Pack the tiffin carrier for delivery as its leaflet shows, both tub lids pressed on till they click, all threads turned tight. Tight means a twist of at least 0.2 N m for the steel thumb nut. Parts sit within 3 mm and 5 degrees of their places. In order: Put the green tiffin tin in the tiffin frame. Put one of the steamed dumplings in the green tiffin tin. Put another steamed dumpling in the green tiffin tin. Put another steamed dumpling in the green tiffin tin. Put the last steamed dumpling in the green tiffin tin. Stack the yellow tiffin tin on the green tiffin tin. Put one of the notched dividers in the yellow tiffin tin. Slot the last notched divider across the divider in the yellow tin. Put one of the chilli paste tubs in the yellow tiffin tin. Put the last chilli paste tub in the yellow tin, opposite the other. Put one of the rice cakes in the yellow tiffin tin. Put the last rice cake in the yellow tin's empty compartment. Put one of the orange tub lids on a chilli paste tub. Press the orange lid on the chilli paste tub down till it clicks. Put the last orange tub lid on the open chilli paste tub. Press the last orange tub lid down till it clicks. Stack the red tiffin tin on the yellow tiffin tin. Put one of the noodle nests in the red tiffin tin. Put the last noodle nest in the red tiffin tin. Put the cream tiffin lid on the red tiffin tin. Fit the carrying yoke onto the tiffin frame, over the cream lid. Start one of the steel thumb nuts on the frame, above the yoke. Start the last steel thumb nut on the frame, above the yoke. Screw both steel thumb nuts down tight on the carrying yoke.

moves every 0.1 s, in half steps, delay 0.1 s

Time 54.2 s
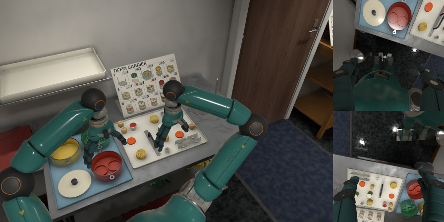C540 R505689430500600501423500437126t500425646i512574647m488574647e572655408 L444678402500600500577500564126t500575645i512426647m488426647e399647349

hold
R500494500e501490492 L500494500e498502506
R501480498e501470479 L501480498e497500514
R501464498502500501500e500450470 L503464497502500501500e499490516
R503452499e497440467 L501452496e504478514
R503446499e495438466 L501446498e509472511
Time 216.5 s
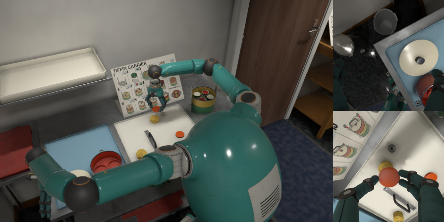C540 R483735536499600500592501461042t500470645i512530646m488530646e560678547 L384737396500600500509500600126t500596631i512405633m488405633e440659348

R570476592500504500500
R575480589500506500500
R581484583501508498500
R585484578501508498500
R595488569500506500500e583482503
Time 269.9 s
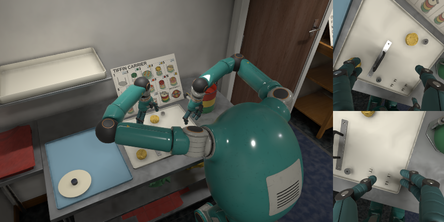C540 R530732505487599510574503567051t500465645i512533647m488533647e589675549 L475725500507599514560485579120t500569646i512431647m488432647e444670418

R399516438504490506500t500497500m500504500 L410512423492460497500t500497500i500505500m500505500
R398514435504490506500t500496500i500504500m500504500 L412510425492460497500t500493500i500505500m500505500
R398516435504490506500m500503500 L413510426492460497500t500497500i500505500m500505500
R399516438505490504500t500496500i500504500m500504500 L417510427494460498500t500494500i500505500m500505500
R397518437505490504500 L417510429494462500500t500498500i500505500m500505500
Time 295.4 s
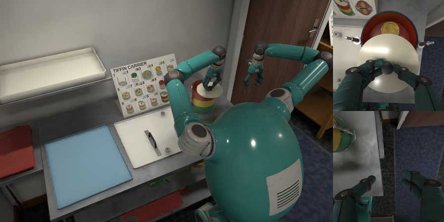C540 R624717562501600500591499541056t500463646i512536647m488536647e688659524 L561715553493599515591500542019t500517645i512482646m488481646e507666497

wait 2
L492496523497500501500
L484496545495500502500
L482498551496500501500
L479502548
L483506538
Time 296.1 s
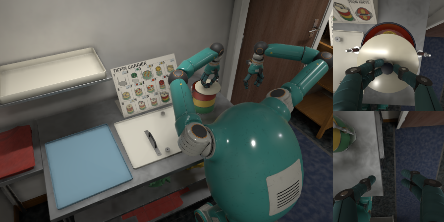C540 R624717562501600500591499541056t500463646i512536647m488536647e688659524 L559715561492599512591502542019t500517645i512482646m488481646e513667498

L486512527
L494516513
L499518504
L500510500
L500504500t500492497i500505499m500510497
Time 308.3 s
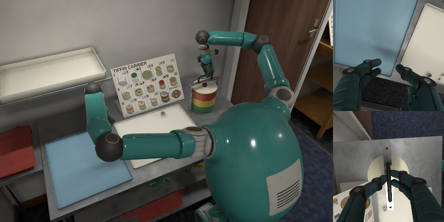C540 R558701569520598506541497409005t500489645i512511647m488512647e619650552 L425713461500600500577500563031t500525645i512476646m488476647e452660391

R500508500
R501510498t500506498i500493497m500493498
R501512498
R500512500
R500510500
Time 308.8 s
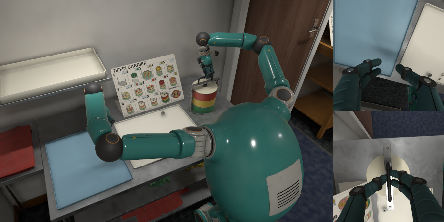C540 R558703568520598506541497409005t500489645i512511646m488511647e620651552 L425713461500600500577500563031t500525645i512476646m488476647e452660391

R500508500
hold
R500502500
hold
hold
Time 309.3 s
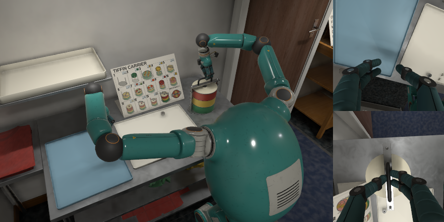C540 R558705569520598506541497409005t500488646i512511646m488511647e620652552 L425712461500600500577500563031t500525645i512476646m488476647e452660391

Rt500506498i500496499m500496498
Rt500502499i500499499m500499499
Rt500499500i500501500m500501500
Rt500498500i500502500m500502500
Rt500496500i500503500m500503500
Rt500495500i500504500m500504500
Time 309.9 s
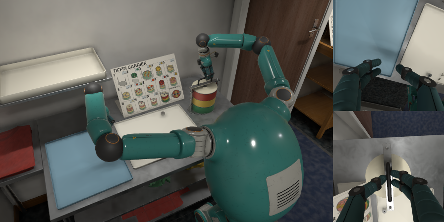C540 R558705569520598506541497409008t500487646i512512646m488513647e620652552 L425713461500600500577500563031t500525645i512476646m488476647e452660391

Rt500494500i500505500m500505500
Rt500496500
Rm500502500
hold
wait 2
R500480500
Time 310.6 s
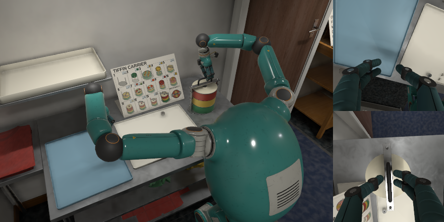C540 R558705569520598506541497409020t500481646i512518646m488518647e620652552 L425713461500600500577500563031t500525645i512476646m488476647e452660391

R497462497498498499500m500501500
R488464481497490501500e489478490
R474478459495478502500t500498500i500502500m500502500
R458484437490464503500
R447488420490454505500t500498500i500503500m500502500
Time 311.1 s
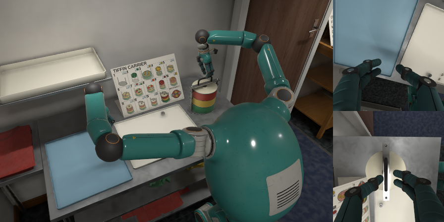C540 R555698564519598505548496413021t500480646i512518646m488519647e618649551 L425713461500600499577500563031t500525645i512476646m488476647e452660391

R443504408490450505500
R443520406490448503500t500498500i500502500m500502500
R445538409491448501500
R446550412490450503500t500498500i500502500m500502500
R449558415490454503500e444522489
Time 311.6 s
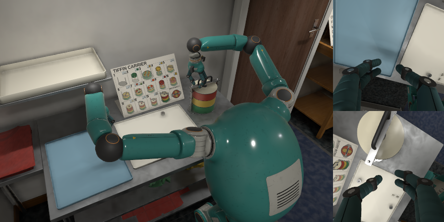C540 R539702540514599505583491445027t500477646i512522647m488521647e605650549 L425712461500600500577500563031t500525645i512476646m488476647e452660391

R450560417493456502500t500498500i500502500m500502500
R450562417493454502500
R452564418492454504500t500497500i500502500m500503500
R450564417494454504500t500498500i500502500
R450562417494456504500t500497500i500503500m500503500
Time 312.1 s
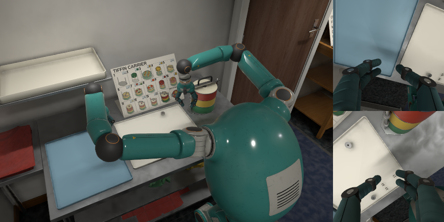C540 R524719517510599503599490488032t500475646i512524647m488524647e587658544 L425713461500600499577500563031t500525645i512476646m488476647e452660391

R450560417494454504500
R450556417494452506500t500497500i500503500m500503500
R447556414494452506500
R446556416496452507500t500498500i500502500
R451552422497454508500
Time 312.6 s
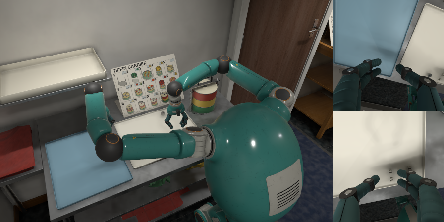C540 R510735494506600502594494533040t500471646i512528647m488528647e569670533 L425712461500600499577500563031t500525645i512476646m488476647e452660391

R455546427497460508500i500501500
R466536444496470505500
R478526465499480504500
R489514483499490504500
R498502495499496502500
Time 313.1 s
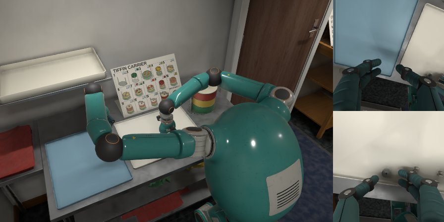C540 R498747477501600501578499562042t500470646i512529647m488529647e557678520 L425713461500600499577500563031t500525645i512476646m488476647e452660391

R500498500
hold
hold
R501512498t500502500i500498500m500499500
R501524496t500504500i500496500m500497500
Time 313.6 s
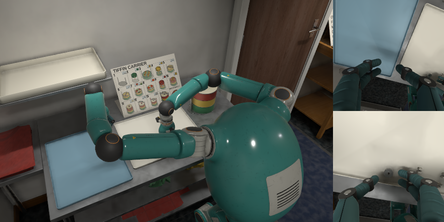C540 R498747477500600501577499564042t500470646i512529647m488529647e557678520 L425713461500600500577500563031t500525645i512476646m488476647e452660391

R501530496499500502500t500504499i500497499m500496499
R501530496t500504500i500497500m500496500
R501530498t500503499m500497499
R500526500t500506498i500496499m500496499
R500514500t500501500i500499500m500499500
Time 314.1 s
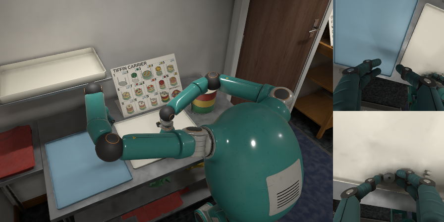C540 R498756476500600500577500564032t500475645i512525647m488524646e557683520 L425713461500600500577500563031t500525645i512476646m488476647e452660391

Rt500503500i500498500m500497500
Rt500498501i500500501m500501500
Rt500506500i500493500m500493500
Rt500500501i500499500m500499500
Rt500504499i500497499m500497499
Rt500504500i500495500m500496500
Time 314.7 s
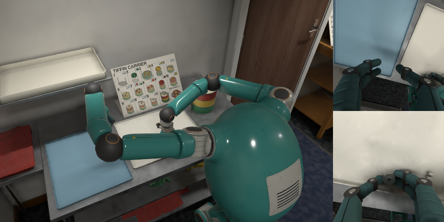C540 R498757476500600500577500564023t500480645i512520646m488519646e557684520 L425713461500600500577500563031t500525645i512476646m488476647e452660391

Ri500496500
Rt500499501i500496501
Rt500501500i500499500m500500499
Rt500505498i500497499m500498499
Rt500507497i500497498m500497499
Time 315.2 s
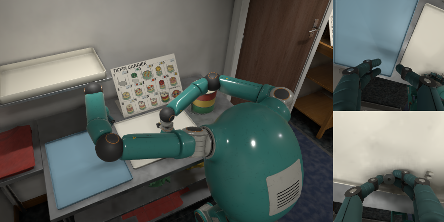C540 R498757476500600500577500564019t500481646i512517647m488517646e557684520 L425712461500600500577500563031t500525645i512476646m488476647e452660391

Rt500508497i500496498m500495499
Ri500495498
hold
Rt500506499
hold
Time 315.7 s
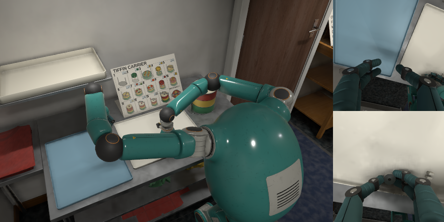C540 R498757476500600500577500564017t500483645i512517646m488518646e557684520 L425713461500600500577500563031t500525645i512476646m488476647e452660391

hold
R499482502
R502466507500504500500
R511462525498510499500
R520464545498518499500
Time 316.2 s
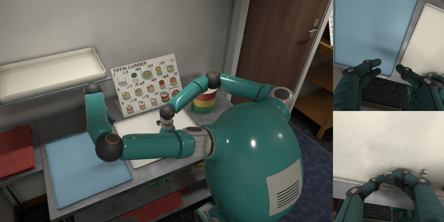C540 R498752477500600500578500562017t500483646i512517646m488517646e557682520 L425713461500600500577500563031t500525645i512476646m488476647e452660391

R529456569500528500500
R536448586501534498500
R540444594501536498500
R540444594501538498500e563458556
R540444594500538500500
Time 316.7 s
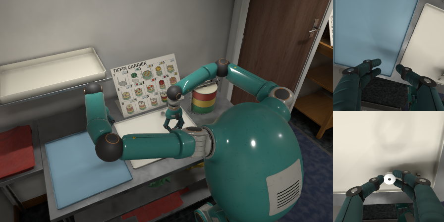C540 R508738498499600500593501537017t500483646i512517646m488518646e570673535 L425713461500600500577500563031t500525645i512476646m488476647e452660391

R540442594500536500500
R541444595499536497500
R540444592499538497500
R538444593501538498500
R538442593501538498500
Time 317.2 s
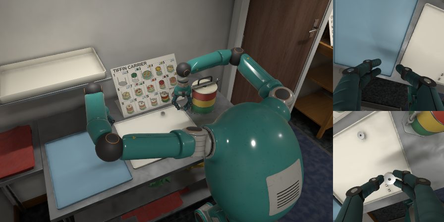C540 R520723524499600499600501501017t500483646i512517646m488518646e589664547 L425713461500600500577500563031t500525645i512476646m488476647e452660391

R540444594501536498500
R540444594501536498500
R537446589500536500500
R533452581502532501500
R527464564503524499500
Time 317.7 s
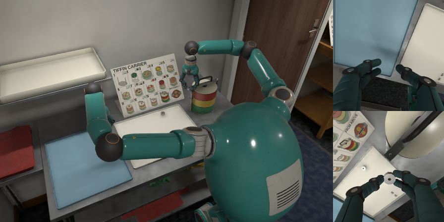C540 R531707549499600499594501467017t500483646i512517646m488518646e605658552 L425713461500600500577500563031t500525645i512476646m488476647e452660391

R519476544501518498500
R508488520
hold
R500500500
hold
hold
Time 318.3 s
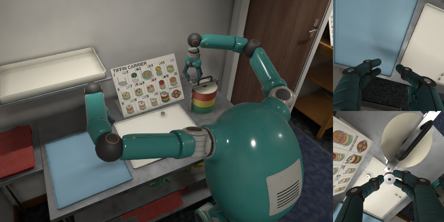C540 R535703557500600499590500457017t500483646i512517646m488518646e609656552 L425713461500600500577500563031t500525645i512476646m488476647e452660391

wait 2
R500510506
R502522511
R503526510
R501520503
R500512500
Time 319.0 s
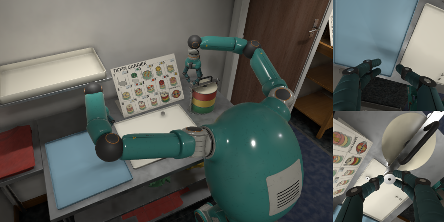C540 R536706559500600500590500457017t500483646i512517646m488518646e609658553 L425713461500600500577500563031t500525645i512476646m488476647e452660391

hold
Rt500506497i500496499
hold
hold
R502500501
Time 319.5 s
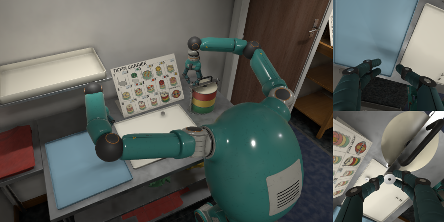C540 R536708559500600500590500457017t500483645i512518646m488518646e609658553 L425713461500600500577500563031t500525645i512476646m488476647e452660391

R502502501501500503500
R502504501
R500506500e503494499
R501508498
R501508498
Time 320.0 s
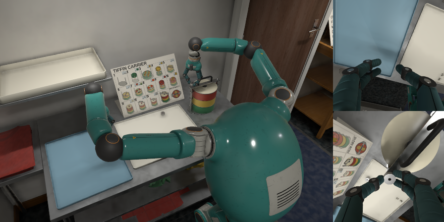C540 R536709559499600500590501457017t500483645i512518646m488518646e610658553 L425713461500600499577500563031t500525645i512476646m488476647e452660391

R500506500
hold
R500500500
hold
hold
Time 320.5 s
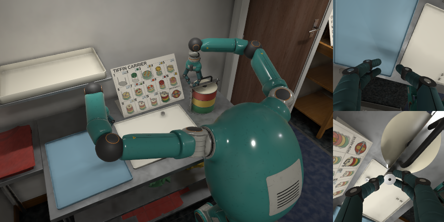C540 R536709559498600500590502457017t500483645i512518646m488518646e611658553 L425712461500600500577500563031t500525645i512476646m488476647e452660391

hold
hold
hold
R500482500
R498464499
R496462494499500497500
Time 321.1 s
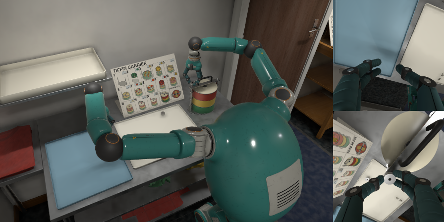C540 R536707559499600500590501457017t500483645i512518647m488518646e610657553 L425713461500600499577500563031t500525645i512476646m488476647e452660391

R495472490
R496484494501502498500
hold
R500500500500500500500
hold
Rt500505499m500494498
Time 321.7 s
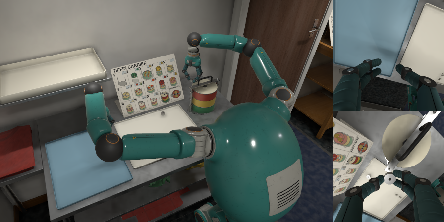C540 R535702557500600500590500456017t500483645i512518647m488518646e608654551 L425712461500600500577500563031t500525645i512476646m488476647e452660391

hold
hold
R501516503498500499500
R502530505496500499500
R502532505
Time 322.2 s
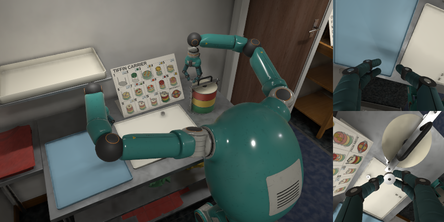C540 R535703558500600499590499457017t500483645i512517646m488517646e608655552 L425712461500600500577500563031t500525645i512476646m488476647e452660391

R501526503
R502514501
R500504500
hold
hold
R500500500
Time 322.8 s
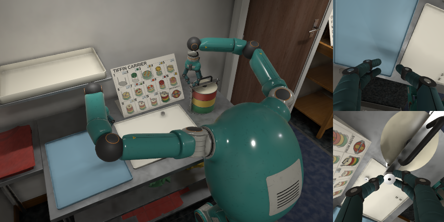C540 R535709558501600498590499457017t500483645i512517646m488517646e609658553 L425713461500600500577500563031t500525645i512476646m488476647e452660391

R500502500498500499500
hold
R500504500
R500506500
R500508500
R500508500
